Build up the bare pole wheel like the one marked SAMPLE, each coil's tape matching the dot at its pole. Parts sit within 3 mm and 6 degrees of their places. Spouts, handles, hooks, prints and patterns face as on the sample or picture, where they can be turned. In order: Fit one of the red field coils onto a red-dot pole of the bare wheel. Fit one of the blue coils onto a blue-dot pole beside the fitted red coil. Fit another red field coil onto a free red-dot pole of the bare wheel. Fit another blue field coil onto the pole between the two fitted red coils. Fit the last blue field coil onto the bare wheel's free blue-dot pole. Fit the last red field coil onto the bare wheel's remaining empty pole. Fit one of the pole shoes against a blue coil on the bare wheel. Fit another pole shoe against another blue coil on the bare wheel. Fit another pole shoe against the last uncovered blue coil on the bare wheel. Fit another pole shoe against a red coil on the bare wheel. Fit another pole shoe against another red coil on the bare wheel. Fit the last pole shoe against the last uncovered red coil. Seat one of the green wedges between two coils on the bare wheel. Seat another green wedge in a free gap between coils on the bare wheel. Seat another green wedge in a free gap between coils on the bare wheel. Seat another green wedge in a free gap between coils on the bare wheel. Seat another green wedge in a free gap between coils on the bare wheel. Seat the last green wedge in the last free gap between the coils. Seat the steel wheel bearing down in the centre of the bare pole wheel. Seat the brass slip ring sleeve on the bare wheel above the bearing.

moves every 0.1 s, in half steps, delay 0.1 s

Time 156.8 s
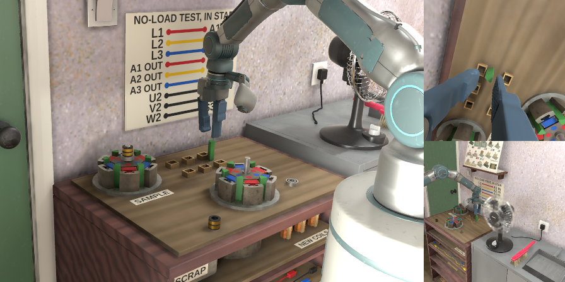C519 R510629617500600500573500431028e551514547

hold
hold
R500508497
R499518498
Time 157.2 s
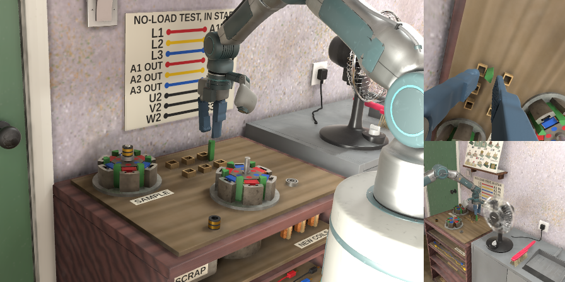C519 R510630617500600500573500431028e551513547

R497532500500498497500
R496536501
R497530500
R500516500500500500472
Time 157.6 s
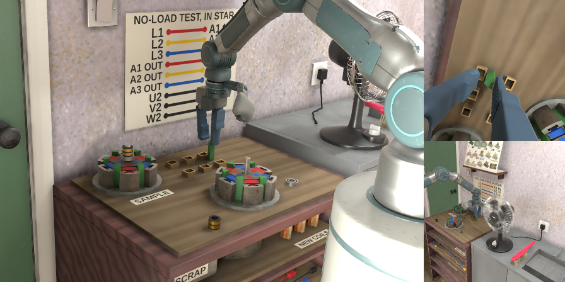C519 R509637618501600500573499432028e550518548

R500504500
hold
hold
hold
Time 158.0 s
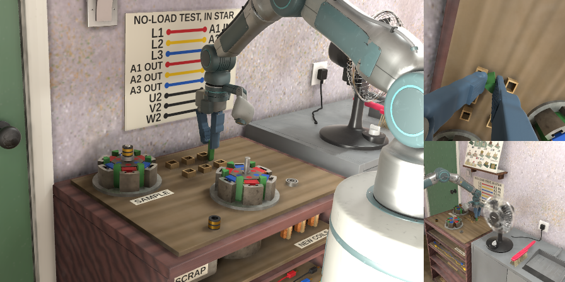C519 R509638618501600500573499432014e549520549

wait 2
R500476497
R501452494
R505422489501496502500
R514412478500490500500
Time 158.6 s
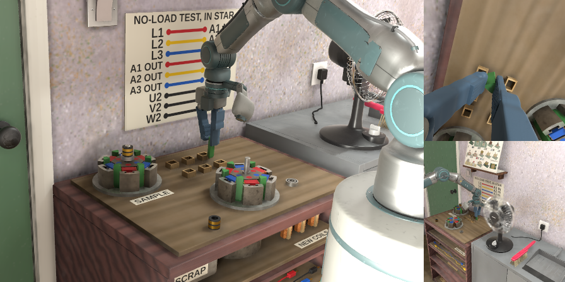C519 R509634618501600500573499432014e550517548

R529426458499480498500
R541454440499470498500
R549478427499462498500
R554484423499458498500
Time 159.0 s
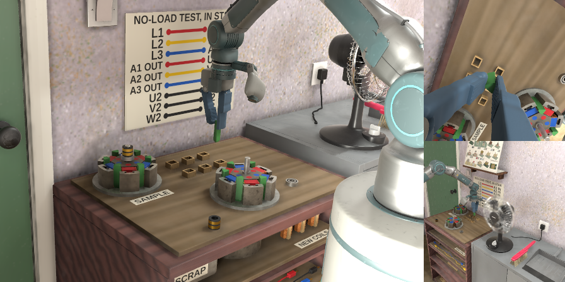C519 R514621611501600500582500442014e554503542

R555490422499458498500
R555490422499458498500
R554490421499458496500
R554488421499458496500
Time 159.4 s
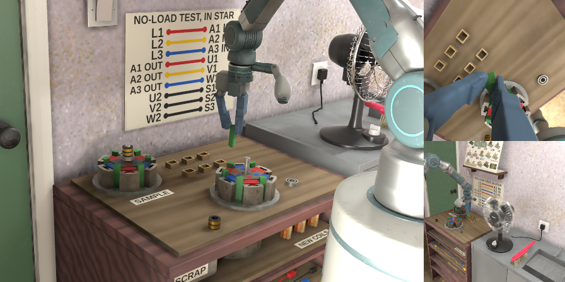C519 R525619596501600500595500468014e560490534

R553490422499460498500
R554494423499460498500
R555502425499460498500
R552512427500460497500
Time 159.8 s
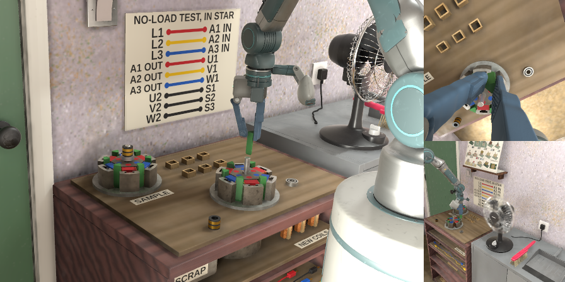C519 R535617581501600501600499497014e565480525

R541520440500468497500
R530522455499478498500
R514514475499488498500
hold
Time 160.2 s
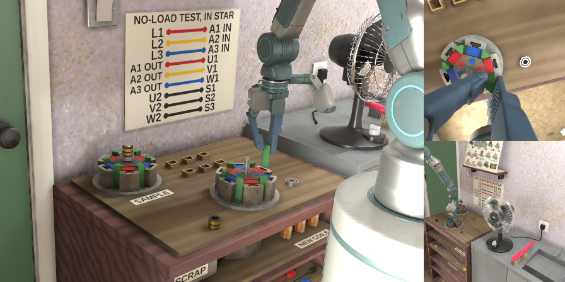C519 R544621569502600501598497520014e568476521

R500498497
R500498497
hold
hold
R500502497
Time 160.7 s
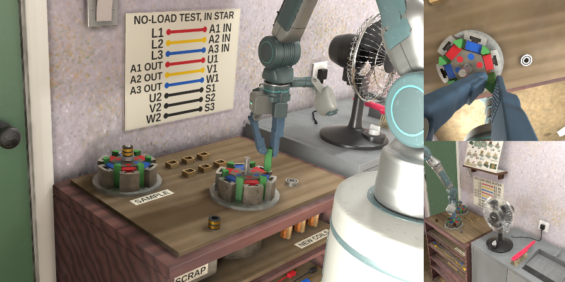C519 R544622568503600501598497522014e568477522

R500508497
R499514498499500498500
R499520498
R498528497500500500500
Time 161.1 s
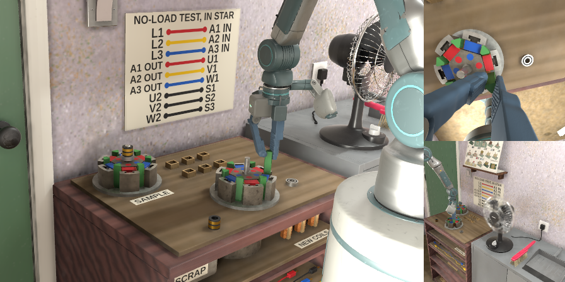C519 R544624568503600500598497522014e567478523

R500534497
R500540497
R500546497
R500534497
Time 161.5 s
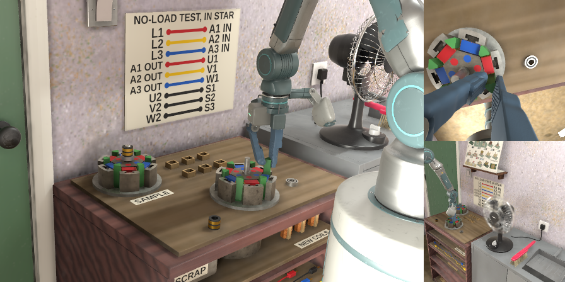C519 R544630568503600500598497522014e565481527

hold
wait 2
R500502497
R500500497500500500510
R500498497500500500505
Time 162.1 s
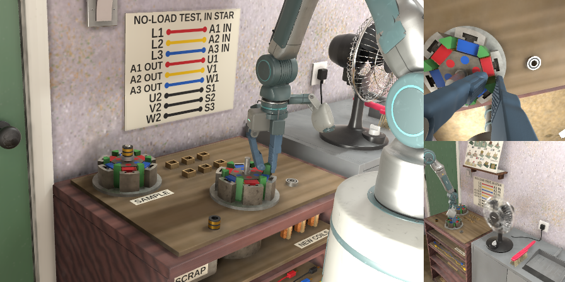C519 R544632568503600500598497522014e564483528

hold
hold
R499494496
R500472497
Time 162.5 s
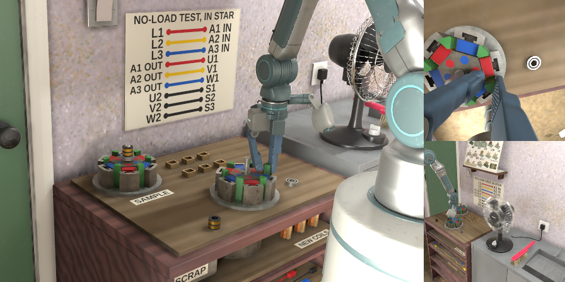C519 R544632568503600500598497522019e564483528

R500450497
R497458495500500503500
R493484493499500506500
R492510496
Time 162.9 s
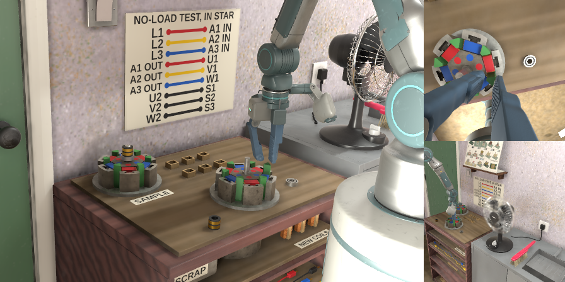C519 R544626568502600500598497522019e566479524

R496518498500500503500
R498520497
R499522496
R500528497
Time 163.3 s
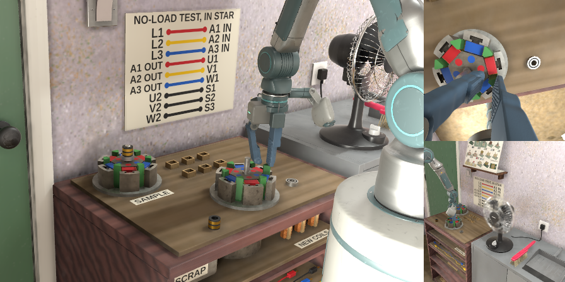C519 R543628568500600500598500522019e565480526

R500530497
R500522497
hold
hold
R499504496
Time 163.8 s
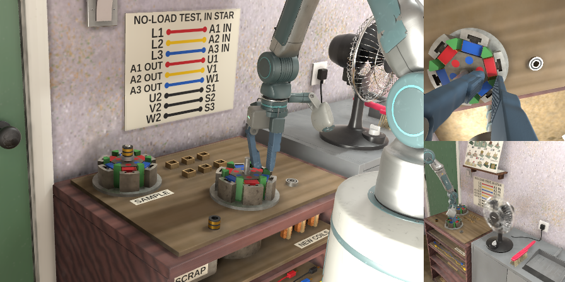C519 R543631568500600500598500522019e564482528

R499492496
R501476494
R502456496
R511432502
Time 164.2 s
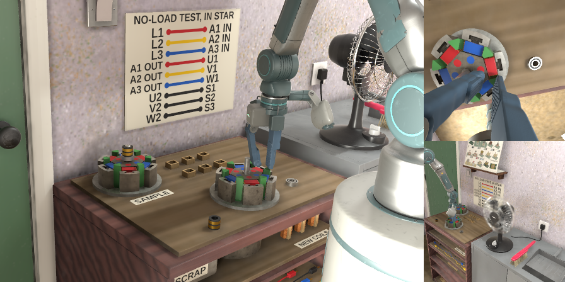C519 R543629567500600500598500522019e565481527

R522424511500502497521
R541452527501506494500
R559498542501508494500
R567544551501508494500
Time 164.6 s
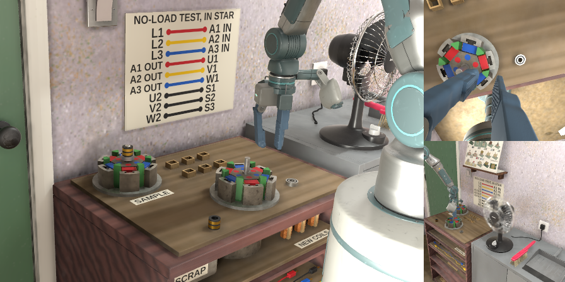C519 R549618571502600500598498519039e571475521

R569570554503506493500
R568584548503506493500
R560584544503506493500
R546568531503506493500
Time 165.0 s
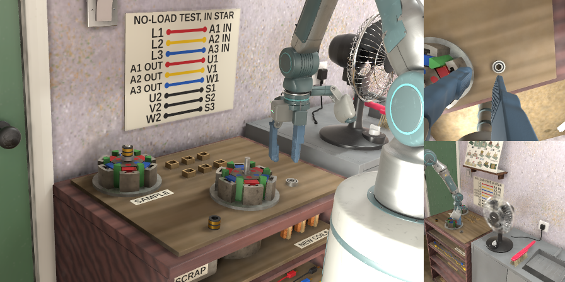C519 R562632582506600500599494515040e574483533

R531546520
R514522510
R506506501
hold
